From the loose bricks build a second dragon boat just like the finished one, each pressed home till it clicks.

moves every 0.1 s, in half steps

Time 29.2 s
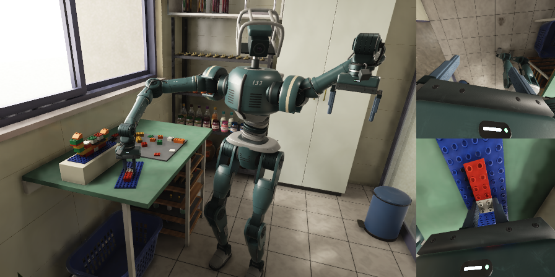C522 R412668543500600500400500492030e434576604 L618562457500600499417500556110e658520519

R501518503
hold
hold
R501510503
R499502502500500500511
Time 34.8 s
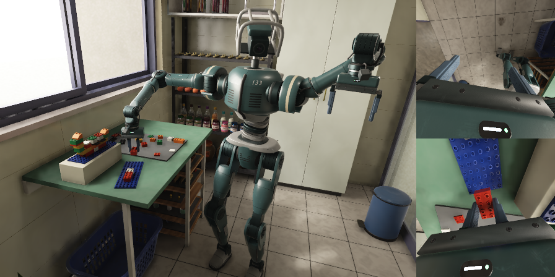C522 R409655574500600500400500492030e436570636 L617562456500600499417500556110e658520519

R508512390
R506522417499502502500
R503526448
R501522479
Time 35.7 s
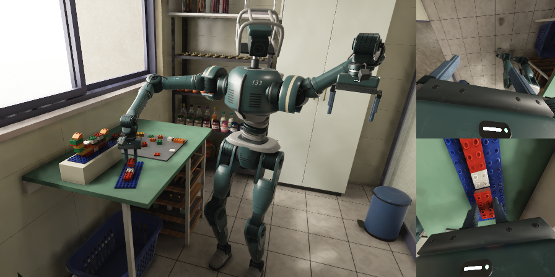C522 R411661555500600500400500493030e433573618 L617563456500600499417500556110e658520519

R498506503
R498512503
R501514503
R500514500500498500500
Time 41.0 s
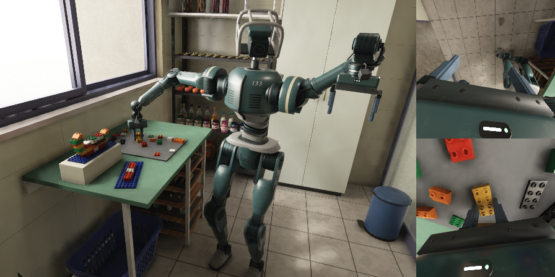C522 R397668647500600500410500456030e455571669 L617563456500600499417500556110e657521519

hold
R500500500
hold
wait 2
R500470496e515504514
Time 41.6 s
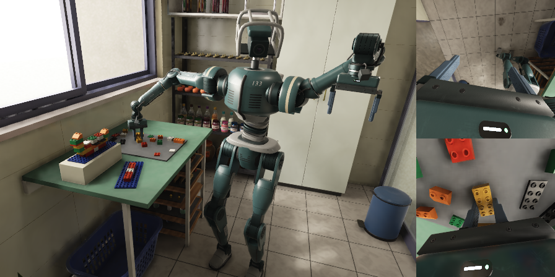C522 R397668647500600500410500456030e455571669 L617562456500600499417500556110e657521519

R502440485
R508438444500504500500
R515458402501510498500
R515478374501512498500
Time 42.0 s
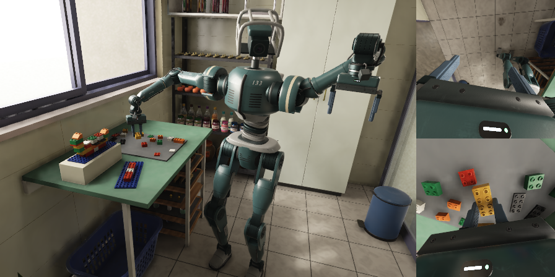C522 R399656632500600500408500461030e457570671 L617563456500600499417500556110e658520519

R517492368500512500500
R517498368500512500500
R517500368498512499500
R516500369498512499500
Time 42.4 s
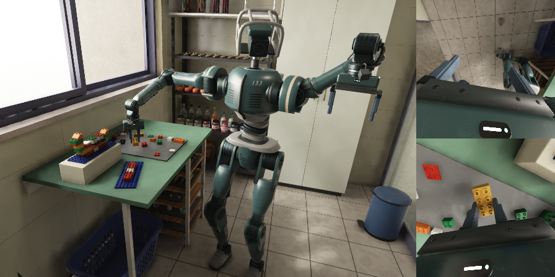C522 R403656604500600500405500469030e447570659 L617563456500600499417500556110e658520519

R517500368500512500500
R518500370500512500500e452500413
R516500369500512500500e455494400
R514498368499512502500
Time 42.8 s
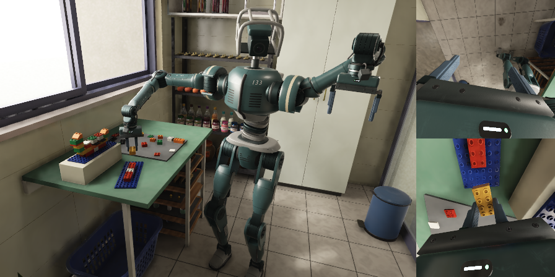C522 R406655576500600500403500477030e437570640 L617562456500600499417500556110e658520519

R517498368499512502500
R518500370500512500500
R516500369500512500500
R516502369499512502500
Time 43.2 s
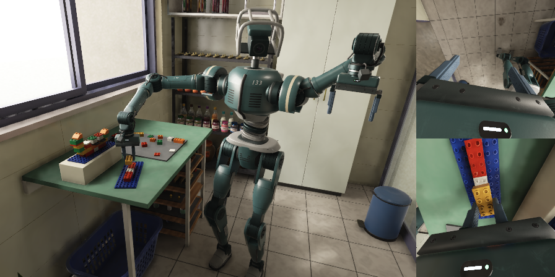C522 R410655551500600501401501485030e433571616 L617562456500600499417500556110e658520519

R515508374499510502500
R511520401499508502500
R509530435
R504524470497502501500
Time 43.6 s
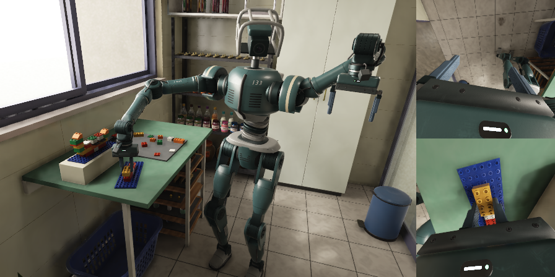C522 R413659530500600501400500491030e435576595 L617563456500600499417500556110e658520519

R501512491
hold
hold
hold
R501504503
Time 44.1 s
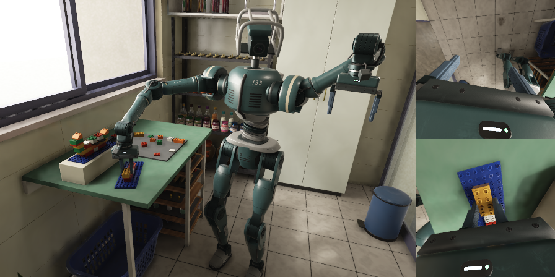C522 R413661529500600500400500492030e436577594 L617563456500600499417500556110e658520519

R501508505
R500512504502502501500
R499512502
R500514500500500500500
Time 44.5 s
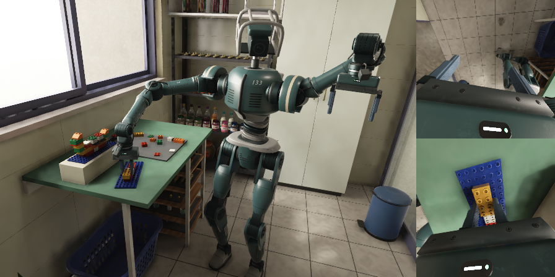C522 R413662529500600500400500493030e436578594 L618562457500600499417500556110e658520519

R502518501
R503526502
R503532502501500498500
hold
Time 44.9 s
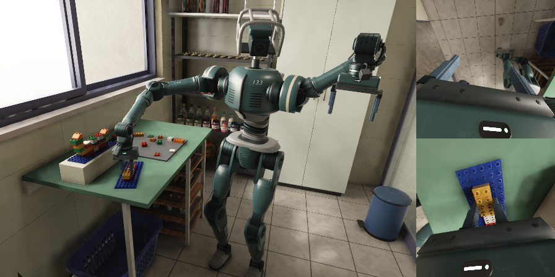C522 R413662529501600500400501493030e436578593 L618563457499600499417500556110e658520519

hold
hold
R501514503e500496500
R499500502
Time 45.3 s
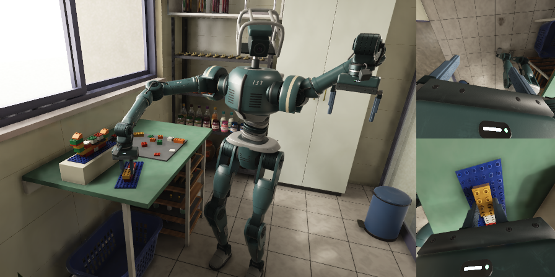C522 R413662529501600500400501493030e436578593 L618563457499600499417500556110e658521519

R500496500502498501500
R501494498
hold
hold
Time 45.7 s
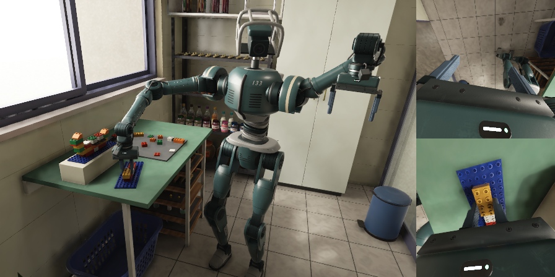C522 R413662529500600500400500492030e436577593 L617562456500600499417500556110e658521519

hold
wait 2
R501502498
R501506498
R500510500
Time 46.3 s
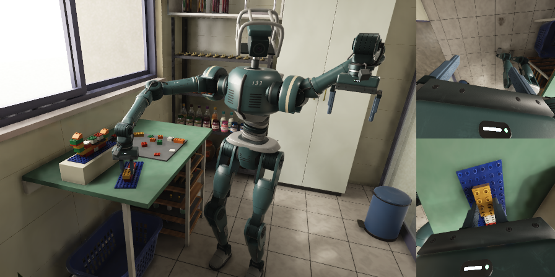C522 R413662529500600500400500492030e436577593 L617562456500600499417500556110e658520519

R502514501
R502516501
R502522504
R502528504501500498500
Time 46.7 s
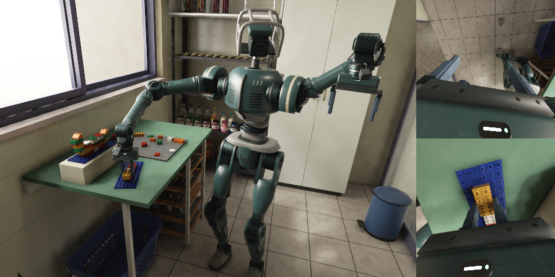C522 R413663529500600500400500492030e436577593 L618562457500600499417500556110e658520519

R502528504
hold
hold
R501512503
R499502502500500500511
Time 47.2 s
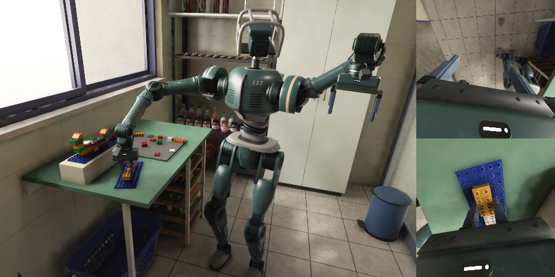C522 R413664529500600500400500492030e436578593 L618563457500600499417500556110e658521519

R500500500
hold
hold
R502494501
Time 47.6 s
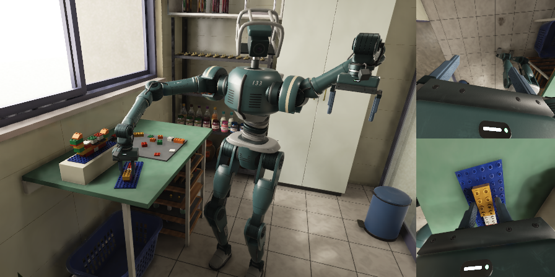C522 R413663529500600500400500492041e436578593 L617562456500600499417500556110e658521519

R499470502
R502442508500498500500
R516438543500488500500
R536452583501476498500
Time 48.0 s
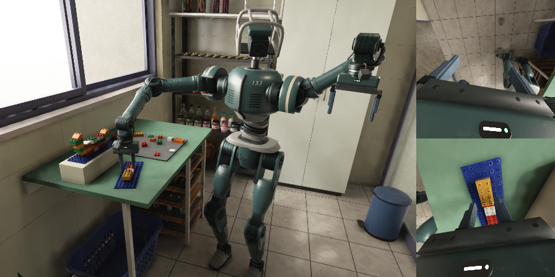C522 R414654533500600500401500488041e434572600 L617563456500600499417500556110e658520519

R546476610501468498500
R551494617501466498500
R551504620501464498500e509494617
R551506620501464498500e519496619
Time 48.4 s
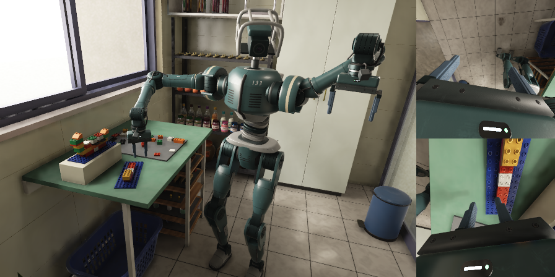C522 R424651557499600500406499465041e433569626 L617562456500600499417500556110e658520519

R553508621501464498500e531502619
R551508620501466498500
R552506618499466497500
R552506618499464497500
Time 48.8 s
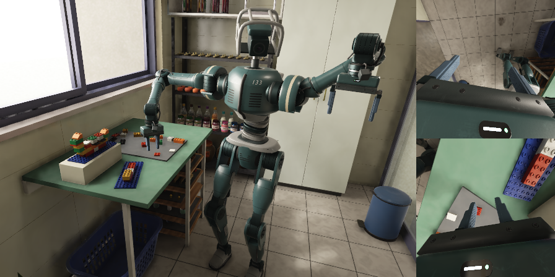C522 R435652582500600500419499442041e442570651 L617562456500600499417500556110e658520519

R552506618501464498500e582508615
R551506617500466500500e595506606
R552506615500466500500e606498599
R551506617501466498503e614480590
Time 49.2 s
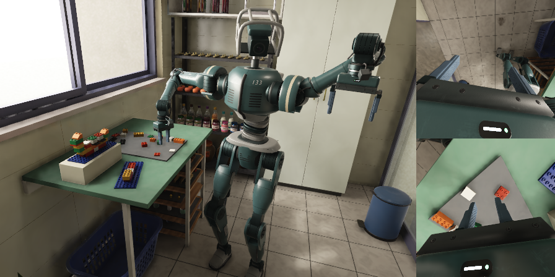C522 R446654607499600500436499423041e462571675 L617562456500600499417500556110e658520519

R550506619501466498500e622472573
R549506616498466499500e625456559
R549510616498466499500e615436541
R547516612500466500500e574412512
